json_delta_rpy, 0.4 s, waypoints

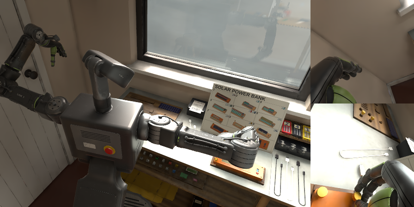R 291 -517 49, 0 2 -100, 57 82 2, 2, tips 13 40 123, 24 64 125, 6 50 124, -10 40 59, -21 40 53. L 401 444 396, 0 0 -100, -100 0 0, 96, tips 15 12 123, 21 -106 124, 4 -106 125, -13 -107 122, -28 -104 102. Base. Camera -596 -346 1006, 77 17 -62, 24 -97 3

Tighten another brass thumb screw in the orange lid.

{"right": {"position": {"x": -2.7, "y": 2.2, "z": 0.5}, "rotation": {"roll": 0.2, "pitch": -0.6, "yaw": -36.3}, "grip": 0.00, "thumb": {"thumb_x": 3.3, "thumb_y": 7.6, "thumb_z": -2.7}, "index": {"index_x": -0.6, "index_y": -3.7, "index_z": -1.0}, "middle": {"middle_x": -0.2, "middle_y": -2.6, "middle_z": -1.1}, "ring": {"ring_x": -1.0, "ring_y": 1.7, "ring_z": -2.1}, "little": {"little_x": 0.0, "little_y": 1.0, "little_z": -2.0}}, "left": {"position": {"x": -1.2, "y": 0.4, "z": -0.4}}, "base": {"forward": 0.0, "left": 0.1, "turn_left": 0.0}}
